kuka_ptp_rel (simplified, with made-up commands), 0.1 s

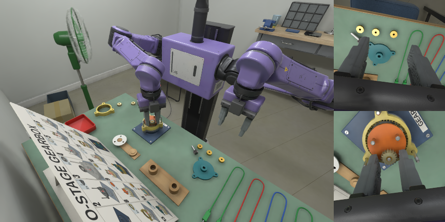R joints 111 1 81 77 -35 -104 47, 461 94 73, 0 0 -100, -87 50 0, 30. L joints 154 85 54 123 -13 -144 97, 361 356 151, 0 0 -100, 0 100 0, 60. Torso joints 630. Camera 770 424 501, -59 -49 -64, -66 75 3

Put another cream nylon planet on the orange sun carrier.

R: PTP_REL {A1 0.59, A2 1.18, A3 0.48, A4 1.11, A5 0.74, A6 -0.83, A7 -0.99}
L: PTP_REL {A1 -0.03, A2 -0.08, A3 0.00, A4 -0.03, A5 -0.04, A6 0.09, A7 -0.05}
